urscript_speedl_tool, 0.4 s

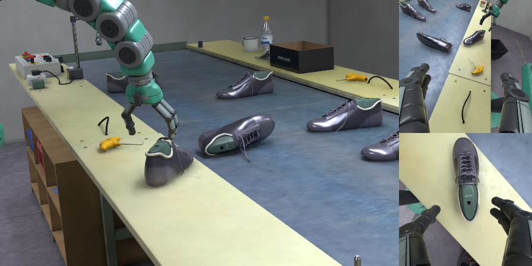R -149 431 1658, 9 95 30, 95 1 -32, 95, tips 0 -56 145, 12 56 147, -12 55 147. L -291 275 2267, 35 57 -75, -83 -18 -52, 126, tips 0 75 145, 12 -74 147, -12 -74 147. Camera 571, -2 26 97, 100 6 0

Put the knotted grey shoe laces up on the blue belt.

speedl(in_tool([0.010, 0.020, 0.026, -0.01, -0.02, -0.03]), a=5) # right
rq_move(60) # right
set_thumb([0.000, 0.000, 0.000]) # right
set_index([0.000, 0.000, 0.000]) # right
set_middle([0.000, 0.000, 0.000]) # right
speedl(in_tool([0.000, 0.000, 0.000, 0.00, 0.00, 0.00]), a=5) # left
rq_move(0) # left
set_thumb([0.000, 0.000, 0.000]) # left
set_index([0.000, 0.000, 0.000]) # left
set_middle([0.000, 0.000, 0.000]) # left
